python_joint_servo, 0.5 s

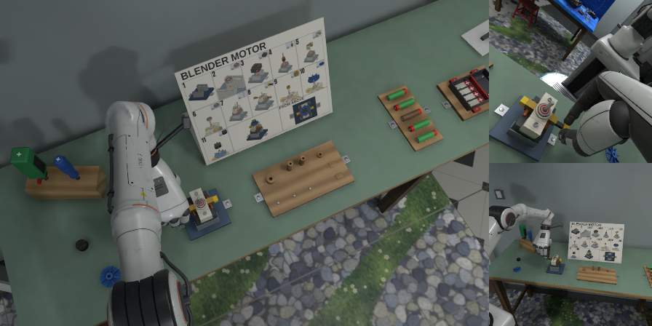R joints -5 53 60 -139 -129 38, 632 13 903, -1 1 -100, -97 -25 0, 0, tips 22 52 176, 23 82 178, 9 64 89, -15 61 79, -31 60 72. Torso joints 527. Base. Camera 302 -98 1928, 39 -7 -92, -17 -99 0
arm.servo_j([-0.090, 0.933, 1.055, -2.420, -2.252, 0.655])
arm.gripper.move(0.000)
arm.move_thumb(0.022, 0.052, 0.176)
arm.move_index(0.023, 0.082, 0.178)
arm.move_middle(0.009, 0.064, 0.089)
arm.move_ring(-0.015, 0.061, 0.079)
arm.move_little(-0.031, 0.060, 0.072)
torso.move(0.527)
base.move(0.000, 0.000, 0.000)

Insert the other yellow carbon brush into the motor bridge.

arm.servo_j([-0.074, 0.938, 1.046, -2.428, -2.257, 0.642])
arm.move_thumb(0.023, 0.063, 0.173)
arm.move_index(0.024, 0.070, 0.174)
arm.move_ring(-0.014, 0.060, 0.080)
arm.move_little(-0.030, 0.059, 0.073)
